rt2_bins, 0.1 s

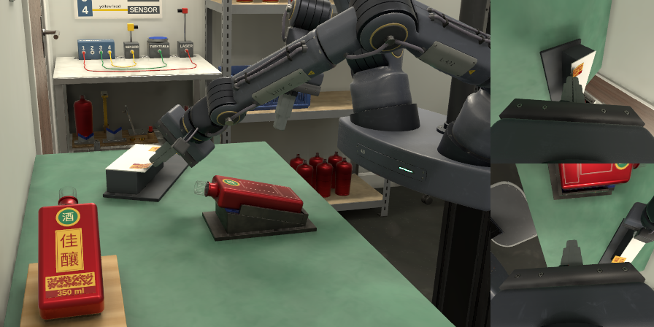R 397 -86 973, 24 -6 -97, 94 -24 24, 0. L 626 -186 900, 34 -69 -64, 51 -44 74, 0. Base. Camera 1059 929 1291, -47 -82 -32, -87 49 2

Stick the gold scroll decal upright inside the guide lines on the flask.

0 128 128 128 128 128 128 254 129 128 134 128 128 128 255 128 128 128
